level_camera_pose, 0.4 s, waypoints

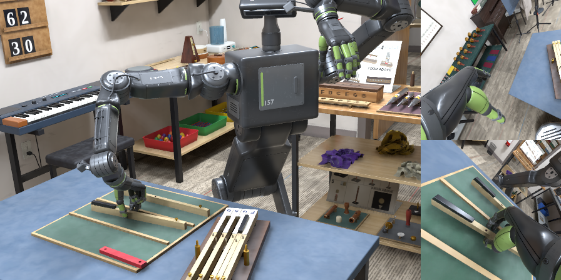R -288 722 1515, 1 100 0, 47 0 88, 25, tips 15 27 124, 23 67 126, 6 67 125, -10 40 66, -22 39 60. L 313 305 1449, 0 100 0, -31 0 95, 96, tips 15 12 123, 21 -106 124, 4 -106 125, -13 -107 122, -28 -104 102. Base. Camera 1556, -2 32 95, 100 5 0
R428681629501600500547500588025t500500500i500500500m500500500r500500500l500500500 L578576612500600500469500595096t500500500i500500500m500500500r500500500l500500500 B500500500

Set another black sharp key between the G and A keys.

R428681629501600499547500588010t501510500i498494500m498493501
